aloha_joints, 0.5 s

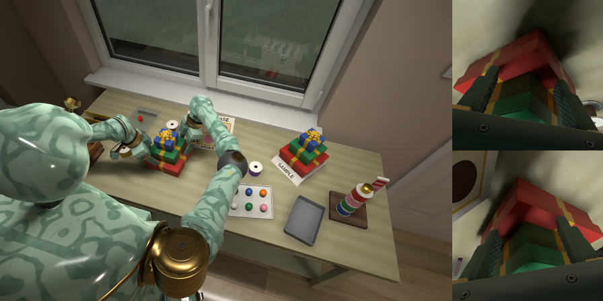R joints 85 11 -75 56 128 -108 -53, 572 -32 67, -27 31 -91, -77 -64 0, 68. L joints 65 32 -64 116 86 -103 53, 486 66 67, 24 -29 -92, 77 64 0, 68. Torso joints 237. Base. Camera 11 -327 853, 60 12 -79, 27 -96 6
[1.126, 0.562, -1.113, 2.021, 1.507, -1.794, 0.933, 0.62, 1.488, 0.192, -1.313, 0.978, 2.240, -1.878, -0.926, 0.62, 0.237, 0.000, 0.000, 0.000]

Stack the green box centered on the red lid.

[1.233, 0.569, -1.125, 2.047, 1.660, -1.883, 1.023, 0.62, 1.541, 0.208, -1.307, 1.022, 2.303, -1.931, -0.854, 0.62, 0.237, 0.000, 0.000, 0.000]
